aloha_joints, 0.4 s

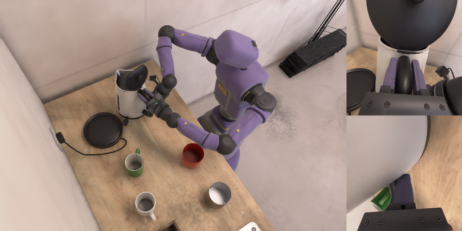R joints 115 48 -114 120 61 -69 -6, 427 -141 89, 53 -4 -85, -85 5 -53, 0. L joints 92 20 -87 85 -10 10 -86, 458 -141 227, 26 -97 -1, -97 -26 0, 24. Torso joints 276. Camera 757 451 1240, -31 -38 -87, -85 52 8
[1.607, 0.355, -1.523, 1.482, -0.171, 0.182, -1.499, 0.35, 2.008, 0.834, -1.987, 2.101, 1.071, -1.198, -0.107, 0.00, 0.276]

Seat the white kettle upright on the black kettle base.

[1.603, 0.360, -1.511, 1.483, -0.171, 0.171, -1.501, 0.00, 2.005, 0.837, -1.989, 2.090, 1.064, -1.182, -0.131, 0.01, 0.276]
